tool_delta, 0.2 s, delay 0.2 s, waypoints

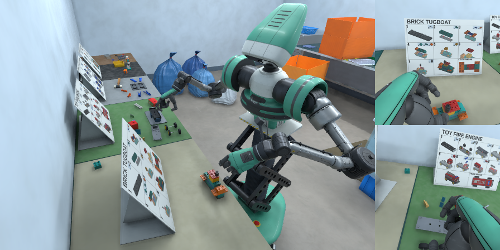R -116 605 1151, 3 90 -43, -100 2 -2, 30, tips 16 15 107, 16 78 108, 6 44 74, -10 40 66, -21 39 59. L 156 584 688, -27 79 56, 90 1 43, 21, tips 16 -21 125, 16 -71 125, 7 -43 71, -10 -40 63, -22 -40 57. Base. Camera 754, 0 51 86, 100 0 0

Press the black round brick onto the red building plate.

R501500500501501499501t500500500i500500500m500500499r500500500l500500500 L499518445500501501509t500505500i499493500m500499503r500500501l501500502 B500500500
